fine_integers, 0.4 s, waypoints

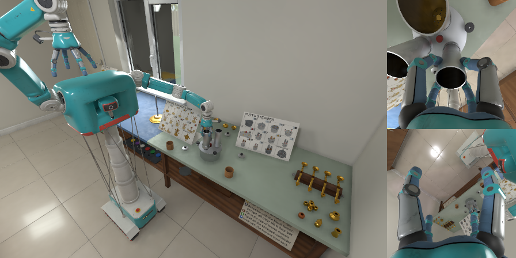R 365 -209 787, 0 0 -100, 0 100 0, 126, tips 0 -73 123, 72 0 123, 0 72 123, -72 0 123. L 571 406 237, 0 0 -100, 98 -19 0, 44, tips 0 29 122, 30 0 122, 0 -29 122, -28 0 122. Base. Camera 1148 -481 970, -51 66 -55, 79 61 0
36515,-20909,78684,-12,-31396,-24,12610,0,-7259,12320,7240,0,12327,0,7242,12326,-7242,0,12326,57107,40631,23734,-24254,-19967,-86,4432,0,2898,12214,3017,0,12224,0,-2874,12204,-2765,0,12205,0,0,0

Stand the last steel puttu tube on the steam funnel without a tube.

36498,-20914,78687,-11,-31406,-24,12610,0,-7253,12323,7235,0,12329,0,7235,12329,-7235,0,12329,57121,40698,22750,-24246,-19966,-81,2936,0,203,10860,-680,-100,10124,-200,726,10204,739,-100,10202,0,0,-2
